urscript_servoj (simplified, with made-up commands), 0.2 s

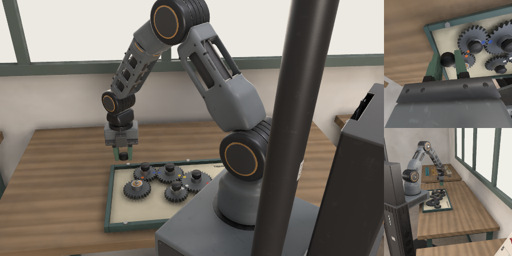R joints 1 34 111 0 34 46, 488 -10 98, 1 0 -100, -73 -68 -1, 28. Torso joints 579. Base. Camera -186 577 710, 50 -70 -51, -81 -59 2
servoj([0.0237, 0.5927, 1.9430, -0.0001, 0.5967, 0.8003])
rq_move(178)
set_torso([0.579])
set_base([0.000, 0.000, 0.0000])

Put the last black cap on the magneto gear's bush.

servoj([-0.0303, 0.4963, 2.1542, 0.0033, 0.4886, 0.8519])
rq_move(254)
set_base([0.000, 0.000, -0.0002])
